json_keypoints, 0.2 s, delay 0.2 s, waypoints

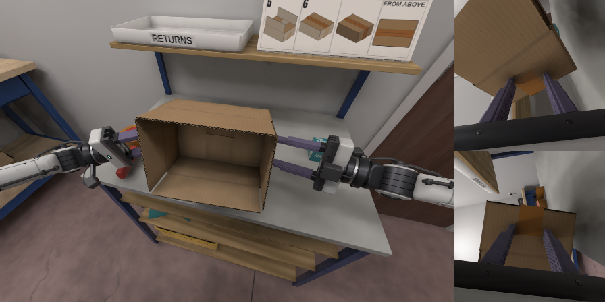R 479 -98 966, 42 90 -11, -33 4 -94, 56. L 515 198 964, 30 -95 7, 19 -2 -98, 56. Base. Head 3 46. Camera 151 4 1294, 70 4 -72, 5 -100 0
{"right": {"points": [429.7, -206.6, 978.5, 492.0, -99.6, 1001.7, 467.0, -96.7, 929.7]}, "left": {"points": [479.1, 311.7, 955.5, 522.3, 196.9, 927.1, 508.2, 198.3, 1001.7]}, "base": [0.0, 0.0, 0.000], "head": [0.051, 0.798]}

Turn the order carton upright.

{"right": {"points": [428.0, -199.7, 982.7, 500.3, -96.8, 988.3, 457.3, -91.2, 925.8]}, "left": {"points": [462.4, 303.0, 960.3, 508.9, 194.5, 916.8, 515.2, 193.4, 992.4]}, "head": [0.056, 0.799]}
